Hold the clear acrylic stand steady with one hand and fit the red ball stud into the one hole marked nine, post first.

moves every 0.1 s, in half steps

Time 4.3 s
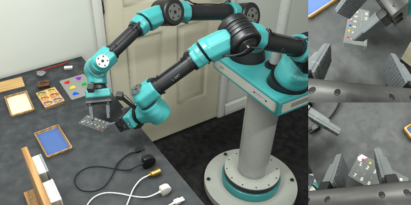C536 R441729536509572432401500486050 L456728535425553539545499589094

R498504489
hold
L500498500500500500500
hold
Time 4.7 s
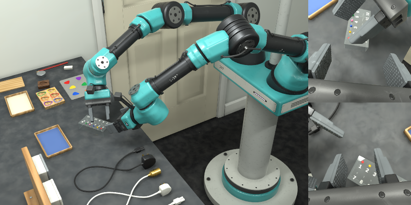C536 R441729536510572431401500486050 L455728535425553539545500589094

R500500500500500500467
R500504497
R499510494
R500518493
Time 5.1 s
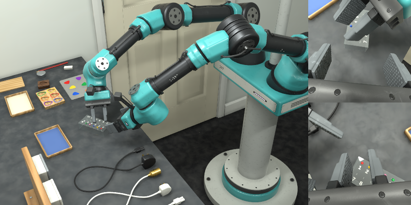C536 R441731535510572432401500486026 L455728535425553539545500589094

R502524491500502500500
R500522490
R500514493
R500508497
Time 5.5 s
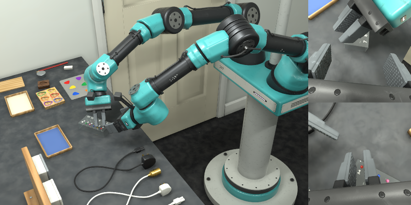C536 R441735533509572431401500487017 L456728535425553538545500589094

hold
R500502500
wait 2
R500502500
R500508500501500498500
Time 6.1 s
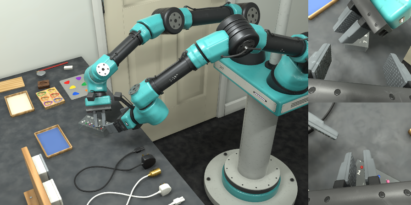C536 R441735533509572431401500487017 L456728535425553539545500589094

R500512500
R500508500
hold
R500502500500500500497
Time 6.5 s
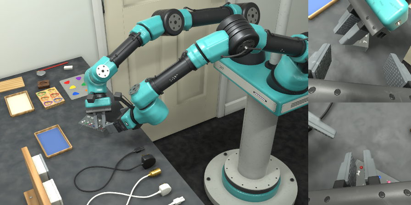C536 R441737533510572432401501487017 L456728535425553539545500589094

hold
R500500500500500500497
hold
R500500500500500500497
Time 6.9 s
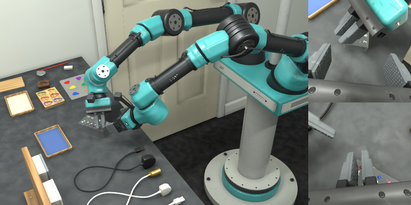C536 R441737533510572432401501487011 L455728535425553539545500589094

hold
R500500500500500500497
hold
hold
hold
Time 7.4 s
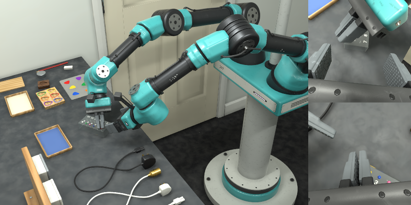C536 R441737533510572432401501487004 L456728535425553539545500589094

R500494500
R500488500500500500507
R500482500
R499480502 L500502500
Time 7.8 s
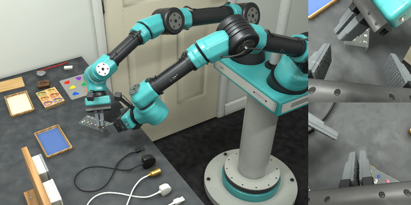C536 R441734533510572432401501487005 L456728535425553539545500589094

R494480511500504500500 L493508502
R492486521500506500500 L485514506
R485492534500508500500 L473524512500502500500
R480498543500508500500 L465534514
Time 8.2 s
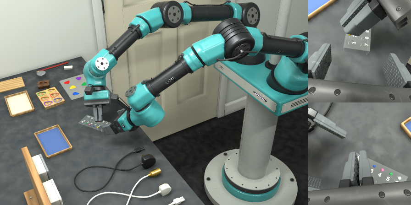C536 R439731539506572431400501492005 L451733537425553539546500589094

R483504540501508498500 L461538516
R487506528501506498500 L462534514499500502482
R493508512500504500500 L469528512
R498506503 L481520508500500500500
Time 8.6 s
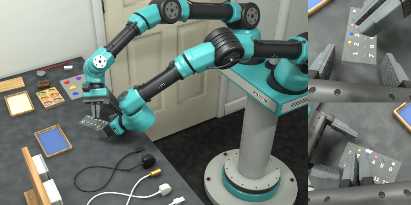C536 R436733544504573431400502496005 L444739540425553539547500589081

R500504500 L492508504
L497502500
hold
L500500500500500500460
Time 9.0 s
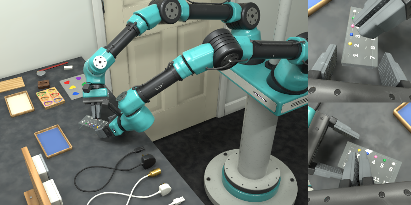C536 R436733544504572431400501496005 L443740540425553539547500588076

L500500500500500500460
L500500500500500500460
L500500500500500500460
L500500500500500500490
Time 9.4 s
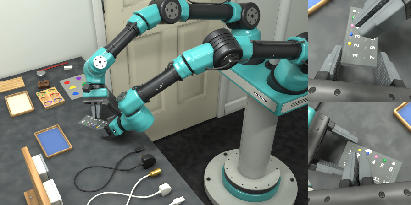C536 R436733544504572431400501496005 L443740540425553539547500588060

L500500500500500500490
L500500500500500500490
hold
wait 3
R500502500497500500500
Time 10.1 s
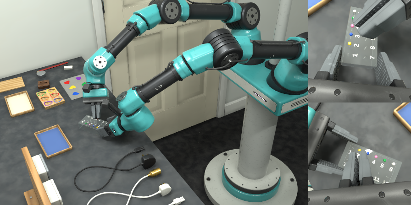C536 R436733544504572431400501496005 L443740540425553539547500588060

hold
R500502500499500502500
hold
hold
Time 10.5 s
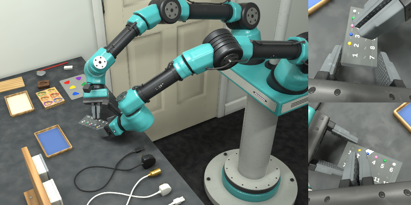C536 R436734544503572430400501496005 L443740540425553539547500588060

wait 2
R500502500
R500504500
R500506500
R500506500
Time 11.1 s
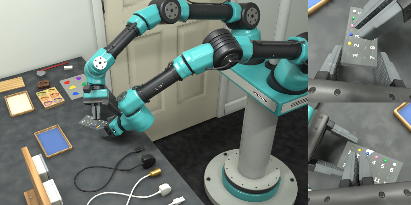C536 R436734544503572430400501496005 L443740540425553539547500588060

R500506500
R500506500
R500508500
R500508500
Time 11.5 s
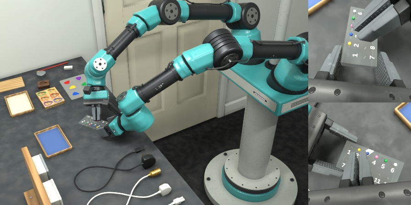C536 R436736544503572430400500496005 L443740540425553539547500588060

R500506500
R500506500
hold
R500504500
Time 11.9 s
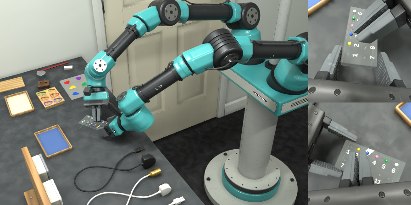C536 R436737544503572430400501496005 L443740540425553539547500588060

hold
R500500500
hold
hold
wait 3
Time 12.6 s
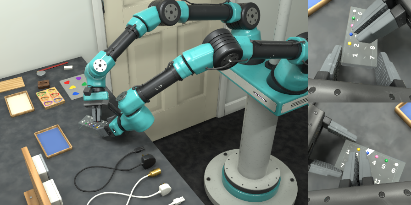C536 R436737544503572430400501496005 L443740540425553539547500588060

R500500500500500500510
R500500500500500500509
hold
hold
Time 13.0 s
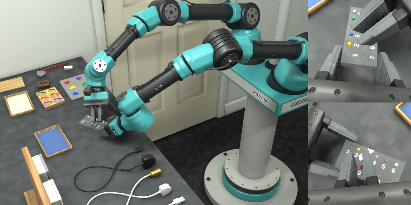C536 R436737544503572430400501496014 L443740540425553539547500588060

L500500500500500500534
R500494500
R500484500
R500466507
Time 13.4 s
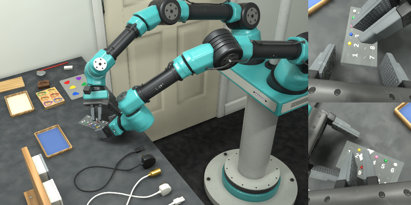C536 R436735544503572430400501496014 L443740540425553539547500588080

R500450517500500500536
R498438533 L508488496
R498434546 L521470488
R498436556 L533446482
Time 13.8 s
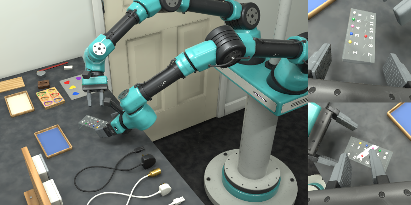C536 R436721552503571430400500496038 L446736539425553539547500589094

R497444558 L542428477
R498462543 L538430479
R500478527 L530446483
R499490514 L517468490
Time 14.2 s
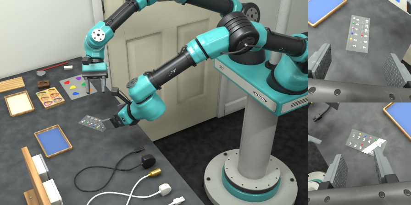C536 R435714561503572430400500496050 L454722535425553539546500589094

L505488496
hold
hold
hold
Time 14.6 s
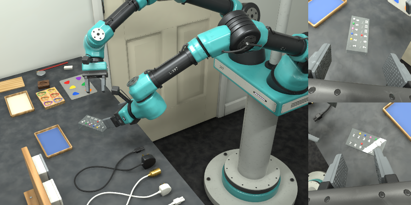C536 R435713561503572430400501496050 L454721534425553539547500588094

hold
hold
hold
hold
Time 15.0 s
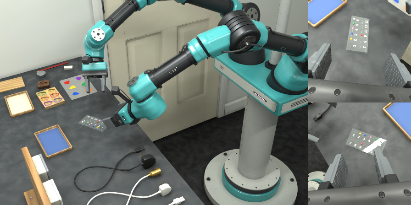C536 R435714561503572430400501496050 L454721534425553539547500588094

done
